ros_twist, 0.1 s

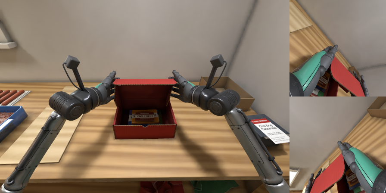R 571 -68 1073, 36 93 -10, 88 -37 -31, 29, tips 56 104 74, 27 143 97, 5 154 102, -17 145 97, -41 122 86. L 566 39 1074, 36 -93 -9, -87 -37 31, 29, tips 55 -104 74, 26 -143 97, 4 -153 102, -16 -148 94, -42 -128 78. Base. Head -1 27. Camera 149 -2 1310, 82 -2 -57, -3 -100 0

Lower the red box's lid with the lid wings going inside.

right_twist: {linear: {x: -0.061, y: -0.030, z: -0.037}, angular: {x: -0.17, y: -0.11, z: 0.54}}
right_gripper: {position: 0.029}
right_thumb: {thumb_x: 0.000, thumb_y: 0.000, thumb_z: 0.000}
right_index: {index_x: 0.000, index_y: 0.000, index_z: 0.000}
right_middle: {middle_x: 0.000, middle_y: 0.000, middle_z: 0.000}
right_ring: {ring_x: -0.005, ring_y: -0.002, ring_z: 0.012}
right_little: {little_x: 0.000, little_y: 0.000, little_z: 0.000}
left_twist: {linear: {x: -0.057, y: 0.035, z: -0.029}, angular: {x: 0.19, y: -0.12, z: -0.63}}
left_gripper: {position: 0.030}
left_thumb: {thumb_x: 0.000, thumb_y: 0.000, thumb_z: 0.000}
left_index: {index_x: 0.000, index_y: 0.000, index_z: 0.000}
left_middle: {middle_x: 0.000, middle_y: 0.000, middle_z: 0.000}
left_ring: {ring_x: 0.000, ring_y: 0.000, ring_z: 0.000}
left_little: {little_x: 0.010, little_y: -0.007, little_z: 0.006}
cmd_vel: {linear: {x: 0.000, y: 0.000}, angular: {z: 0.00}}
head: {pan: 0.00, tilt: 0.00}
